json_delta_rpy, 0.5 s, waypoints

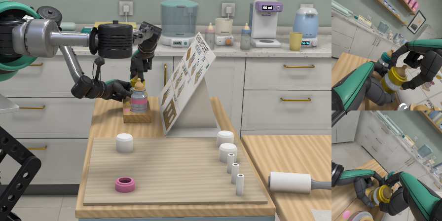R 520 -118 114, 0 0 -100, 35 94 0, 45, tips 15 17 124, 24 77 125, 6 77 125, -10 40 62, -21 40 55. L 515 -113 65, 80 -48 -36, -52 -86 0, 49, tips 15 -12 125, 24 -77 125, 6 -77 125, -10 -43 56, -22 -41 51. Base. Camera -542 -1703 642, 57 76 -32, 80 -59 2

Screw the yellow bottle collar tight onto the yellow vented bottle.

{"right": {"position": {"x": -0.5, "y": 0.7, "z": 0.5}, "rotation": {"roll": 0.1, "pitch": 0.1, "yaw": -45.0}, "grip": 0.31, "thumb": {"thumb_x": 2.0, "thumb_y": 22.0, "thumb_z": -4.0}, "index": {"index_x": -1.2, "index_y": -11.3, "index_z": -2.1}, "middle": {"middle_x": 0.0, "middle_y": -10.4, "middle_z": -2.0}, "ring": {"ring_x": 0.1, "ring_y": 0.9, "ring_z": -4.4}, "little": {"little_x": -0.5, "little_y": 0.9, "little_z": -3.9}}, "left": {"position": {"x": -0.4, "y": -0.4, "z": 0.2}, "rotation": {"roll": 0.0, "pitch": -0.1, "yaw": 0.0}, "grip": 0.36, "thumb": {"thumb_x": 1.4, "thumb_y": -28.0, "thumb_z": -5.1}, "index": {"index_x": -1.6, "index_y": 13.6, "index_z": -1.9}, "middle": {"middle_x": -0.4, "middle_y": 12.8, "middle_z": -3.4}, "ring": {"ring_x": -0.3, "ring_y": 0.6, "ring_z": 0.1}, "little": {"little_x": 0.7, "little_y": 0.8, "little_z": 0.8}}, "base": {"forward": -0.1, "left": -0.1, "turn_left": 0.0}}
